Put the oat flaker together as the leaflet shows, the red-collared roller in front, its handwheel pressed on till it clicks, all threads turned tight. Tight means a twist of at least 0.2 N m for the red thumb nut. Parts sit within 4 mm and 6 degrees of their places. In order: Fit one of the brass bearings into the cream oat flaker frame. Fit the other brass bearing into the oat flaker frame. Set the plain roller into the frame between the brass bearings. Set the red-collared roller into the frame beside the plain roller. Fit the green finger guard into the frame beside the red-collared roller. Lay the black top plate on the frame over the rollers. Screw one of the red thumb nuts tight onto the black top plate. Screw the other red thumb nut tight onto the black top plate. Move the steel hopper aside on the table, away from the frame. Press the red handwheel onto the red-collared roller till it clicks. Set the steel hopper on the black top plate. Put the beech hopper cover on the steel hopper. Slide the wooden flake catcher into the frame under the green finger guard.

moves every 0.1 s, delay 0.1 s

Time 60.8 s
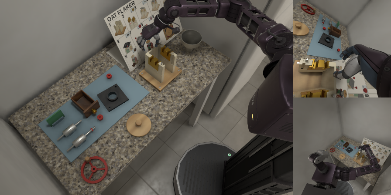C561 R503702426501600500403501476048t513509604i520569605m505569605r492534555l482533550e591662435

hold
B500501500
B503505502
B507514507
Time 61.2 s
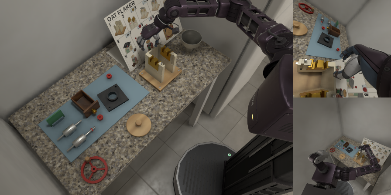C561 R503702426500600500403500476048t513509604i520569605m505569605r492534555l482533550e591661435

B512525513
B517536518
B522544521
B525551525
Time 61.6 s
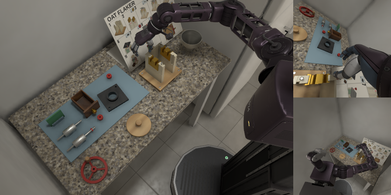C561 R491702412500600500404500472048t513509604i520569605m505569605r492534555l482533550e576661422

B527557528
B529561530
B530563530
B530563531
